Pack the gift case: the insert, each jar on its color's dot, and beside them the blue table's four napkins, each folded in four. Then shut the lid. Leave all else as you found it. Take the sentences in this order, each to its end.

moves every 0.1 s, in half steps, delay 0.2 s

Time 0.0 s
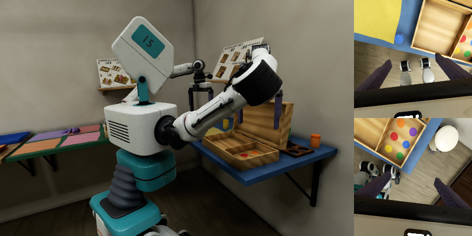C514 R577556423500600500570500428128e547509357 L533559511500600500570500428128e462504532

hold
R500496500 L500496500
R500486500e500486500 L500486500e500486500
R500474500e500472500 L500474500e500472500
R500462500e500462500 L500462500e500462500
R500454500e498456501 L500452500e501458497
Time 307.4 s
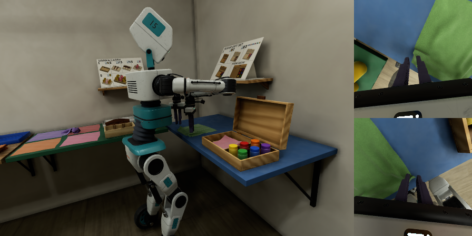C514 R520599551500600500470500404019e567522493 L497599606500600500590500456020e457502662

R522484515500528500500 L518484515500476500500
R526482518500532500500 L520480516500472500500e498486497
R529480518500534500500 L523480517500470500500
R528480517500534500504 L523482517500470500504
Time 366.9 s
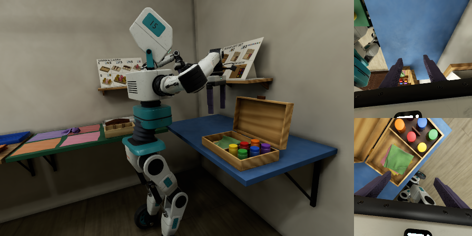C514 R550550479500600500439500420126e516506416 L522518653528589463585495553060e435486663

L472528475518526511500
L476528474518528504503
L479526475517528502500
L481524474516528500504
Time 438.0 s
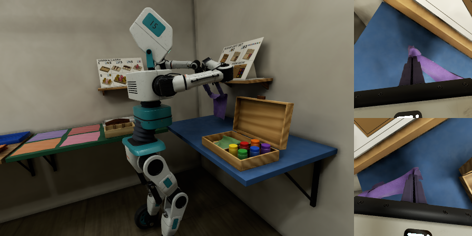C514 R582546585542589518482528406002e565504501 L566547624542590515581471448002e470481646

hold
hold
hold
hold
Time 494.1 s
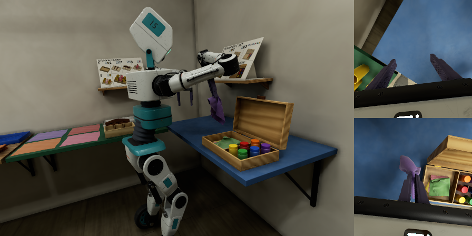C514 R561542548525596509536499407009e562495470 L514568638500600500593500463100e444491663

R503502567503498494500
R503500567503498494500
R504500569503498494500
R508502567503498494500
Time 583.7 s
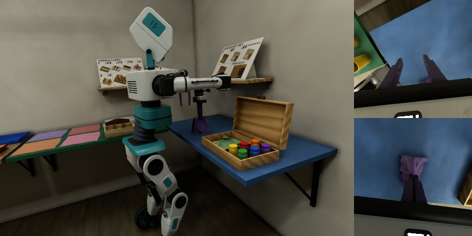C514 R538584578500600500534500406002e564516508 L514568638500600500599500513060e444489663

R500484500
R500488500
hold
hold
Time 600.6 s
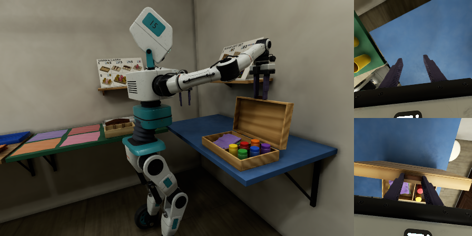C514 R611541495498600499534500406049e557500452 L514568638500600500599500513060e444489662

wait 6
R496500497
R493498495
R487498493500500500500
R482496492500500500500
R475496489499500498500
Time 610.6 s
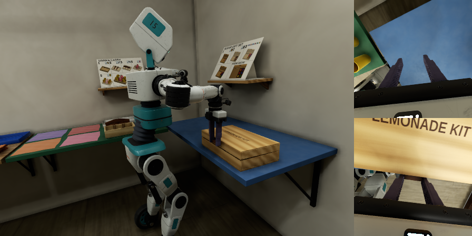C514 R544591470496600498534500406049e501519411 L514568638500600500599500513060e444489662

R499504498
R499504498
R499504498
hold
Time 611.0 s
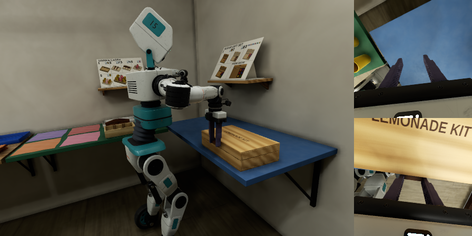C514 R544592470496600498534500406049e501519411 L514568638500600500599500513060e444489662

R499504498
R499506498e503506501
R499508498
R500500500500500500500
hold
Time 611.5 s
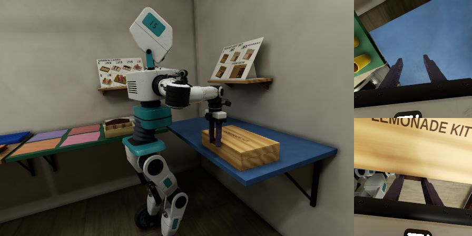C514 R544592470496600498534500406049e501519411 L514568638500600500599500513060e444489662

hold
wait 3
R499500498498500501510
R499500498499500503508
hold
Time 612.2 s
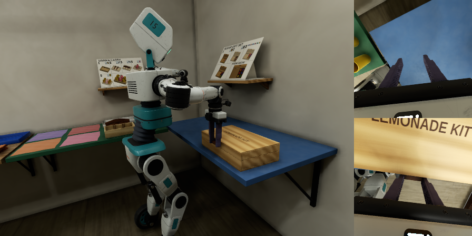C514 R544592470496600498534500406049e501520411 L514568638500600500599500513060e444489662

hold
R500500500500500500510 L500500500500500500507
hold
hold
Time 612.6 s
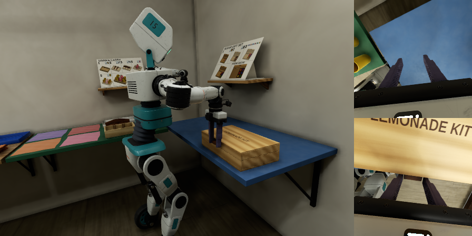C514 R544592470495600498534500406057e502520411 L514568638500600500599500513060e444489662

hold
R500500500500500500508 L500500500500500500508
hold
R500498500500500500505 L500500500500500500507
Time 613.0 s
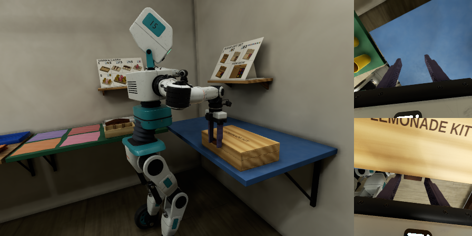C514 R544592470495600498534500406067e502520411 L514568638500600500599500513067e444489662

R500490500
R500478500500500500510 L500500500500500500508
R500462500
R502450499501500497513 L500500500500500500507
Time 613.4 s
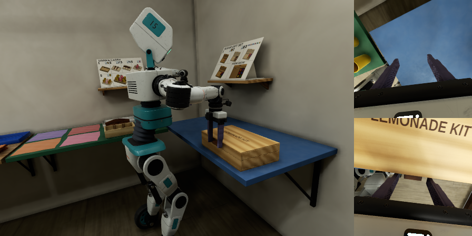C514 R544591470495600498534500406080e501520411 L514568638500600500599500513082e444489662

R511440496502500495500
R524432493502500492511 L500500500500500500508
R534432490504500491500
R539432487504500491508 L500500500500500500508
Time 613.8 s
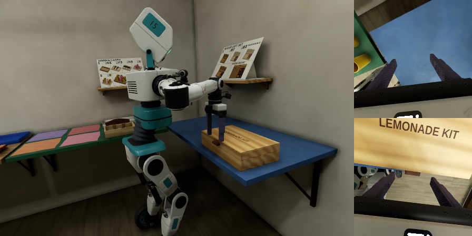C514 R545581469497600499534500406103e500520411 L514568638500600500599500513097e444489662

R540432485503500489500e506488499
R540432485505500488504e502472499 L500500500500500500507
R532440487504500491500e502470499
R525450488502500492500e504480500 L500500500500500500508
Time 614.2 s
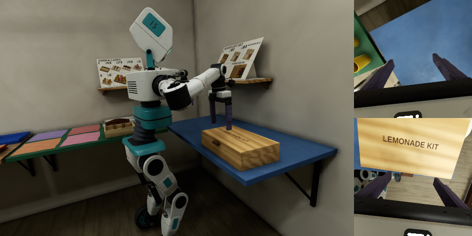C514 R552566467505600502534500406122e501520411 L514568638500600500599501513113e444489662

R519464489e503486498
R512474493500502496500e501490497
R505486497
R502496499
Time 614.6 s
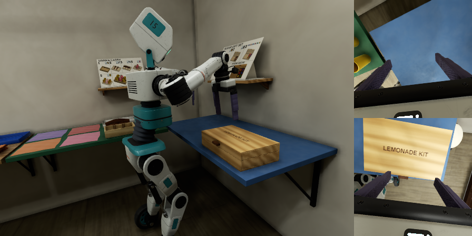C514 R558554464511599504534500406126e502515411 L514568638499600500599501513128e444489662

hold
hold
hold
hold
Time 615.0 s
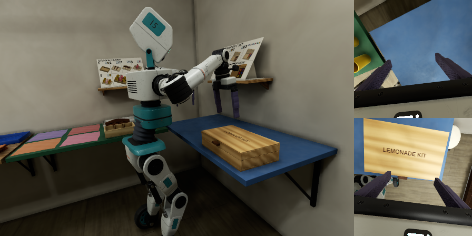C514 R559552464512599504534500406126e502514411 L514568638499600500599501513128e444489662

hold
hold
hold
hold
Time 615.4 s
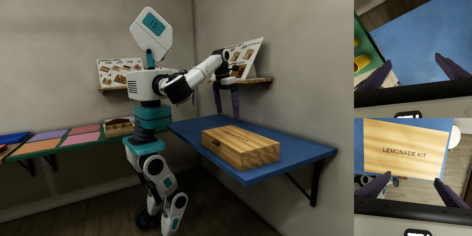C514 R559553464512599504534500406126e502514411 L514568638500600500599501513128e444489662

hold
hold
hold
hold
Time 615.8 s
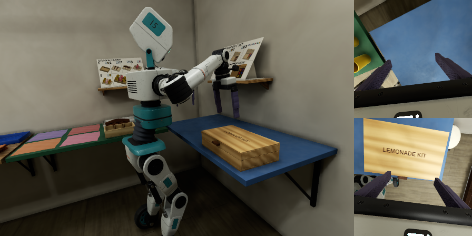C514 R559553464512599504534500406126e502514411 L514568638500600500599501513128e444489662

done
